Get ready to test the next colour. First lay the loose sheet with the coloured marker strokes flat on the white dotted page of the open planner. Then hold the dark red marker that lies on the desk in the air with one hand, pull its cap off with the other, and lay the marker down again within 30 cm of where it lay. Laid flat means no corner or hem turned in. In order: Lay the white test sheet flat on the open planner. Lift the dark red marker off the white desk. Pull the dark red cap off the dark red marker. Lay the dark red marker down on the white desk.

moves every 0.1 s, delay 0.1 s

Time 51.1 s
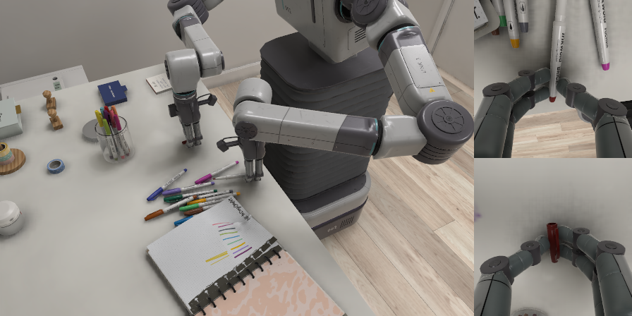C547 R464692448500600500543500410005t500489645i512511646m488511646e459642544 L505691416500600500478500598004t500511644i512491646m488490646e596633393

hold
hold
hold
Rt500511495i500490496m500491497 Lt500489495i500510496m500510496
Rt500499500i500499500m500499500 Lt500499500i500501500m500501500
Ri500501500m500501500 Lt500501500i500499500m500499500
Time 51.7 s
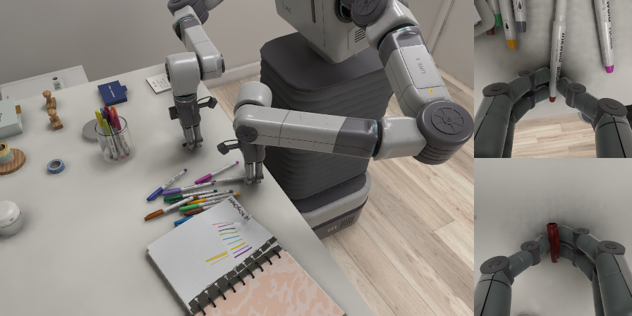C547 R463693448500600500543500410005t500489645i512511646m488511646e459642545 L505693416500600500478500598004t500512645i512491646m488490646e596633393

Rt500499500i500502500m500502500 Lt500501500i500498500m500498500
Rt500499500i500502500m500502500 Lt500501499i500498499m500498499
Rt500498500i500503500m500503500 Lt500502499i500498499m500497499
Rt500491500i500509500m500509500 Lt500509500i500490500m500491500
Rt500483499i500516499m500516499 Lt500515501i500485501m500486501
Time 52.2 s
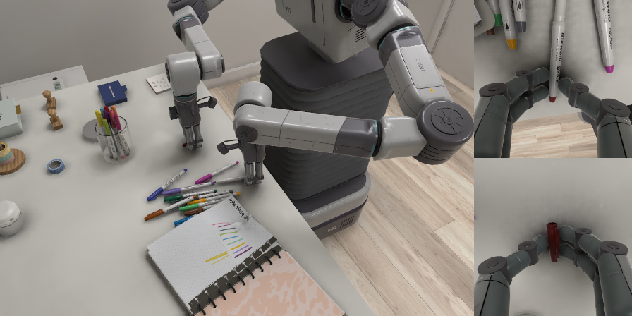C547 R463693448500600500543500410011t500486645i512514647m488514647e459642545 L505693416500600500478500598010t500515645i512488646m488487646e596633393

Rt500481499i500513500m500513500 Lt500512501i500486501m500487501
Rt500488500i500508500m500508500
Rt500498500i500502500 Li500494500
Rt500503501 Lm500498500
Li500497500
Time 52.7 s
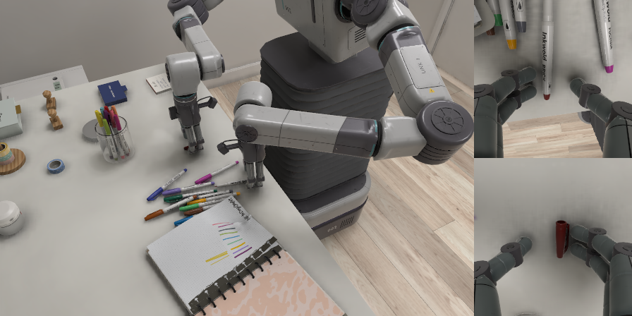C547 R463693448500600500543500410043t500467645i512528646m488528646e459642545 L505693416500600500478500598038t500528646i512473647m488473647e596633393

Li500499500
Li500501500
R501498501t500501500 L500498501
hold
L501497501
R500494502 L501494501
R500488502 L501490501
R500481502 L500484501
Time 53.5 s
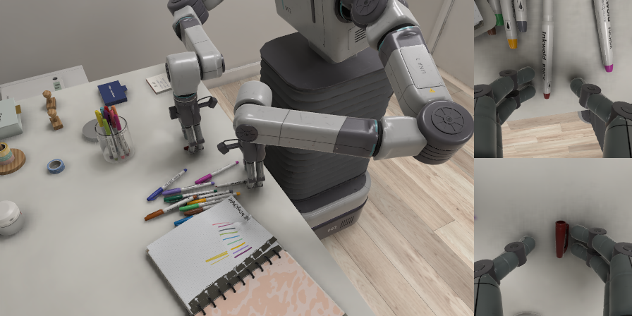C547 R464692448500600500543500410040t500471646i512528646m488528646e459642545 L505692416500600500478500598040t500529646i512472647m488472647e596633393

R501474502 L500478501
R501468505498500501500 L499473500
R502464510493500503500 L498469497498500501500
R502463516489500505500 L493466493497500504500
R503466521486500506500 L489466487495500506500
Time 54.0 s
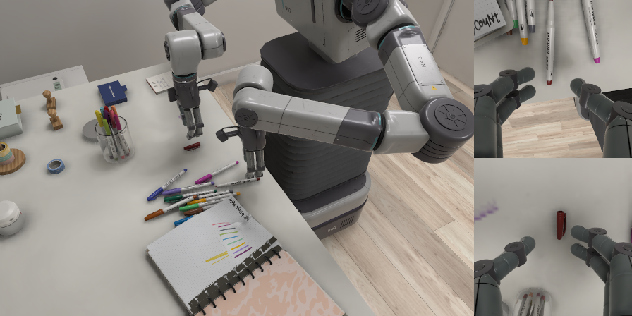C547 R464678449498600495544496410040t500471646i512528646m488528646e456639547 L504681415499600499478501598040t500529646i512472647m488472647e595630392

R504470523485500507500 L485467482493500507500
R504472524485500508500 L482466478492499509500
R504473523485500508500e488502535 L482468477493500509500
R504474522485500507500 L484470478493500509500
R503476521486500506500 L485473481493500508500
